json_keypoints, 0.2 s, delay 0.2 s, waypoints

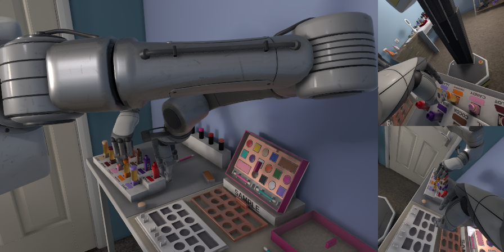R 402 -96 161, 0 0 -100, 37 93 0, 14, tips 15 30 134, 16 72 136, 7 47 80, -11 43 71. L 434 146 100, 2 1 -100, 78 62 2, 11, tips 16 -32 133, 17 -72 135, 7 -47 80, -11 -43 71. Camera -79 -683 614, 64 66 -39, 71 -71 -3
{"right": {"points": [402.1, -95.8, 281.3, 396.0, -111.6, 161.3, 408.4, -80.4, 161.3], "thumb": [15.1, 29.5, 134.0], "index": [16.5, 71.9, 135.6], "middle": [7.0, 46.7, 80.1], "ring": [-10.7, 43.4, 71.0]}, "left": {"points": [431.8, 144.7, 219.9, 446.2, 156.2, 100.3, 421.7, 136.7, 99.6], "thumb": [15.6, -31.8, 132.9], "index": [16.6, -72.3, 135.2], "middle": [7.1, -46.5, 79.8], "ring": [-11.0, -43.3, 71.3]}}

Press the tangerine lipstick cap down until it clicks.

{"right": {"points": [403.9, -95.3, 280.9, 397.8, -111.4, 161.0, 410.4, -79.6, 160.9], "thumb": [14.6, 29.2, 134.0], "index": [16.1, 71.3, 135.6], "middle": [6.9, 46.6, 79.7], "ring": [-10.7, 43.5, 70.7]}, "left": {"points": [449.9, 158.9, 222.9, 464.4, 170.4, 102.9, 435.4, 147.5, 102.9], "thumb": [14.1, -25.7, 135.1], "index": [16.0, -72.3, 134.8], "middle": [7.1, -46.6, 80.0], "ring": [-11.0, -43.9, 71.2]}}
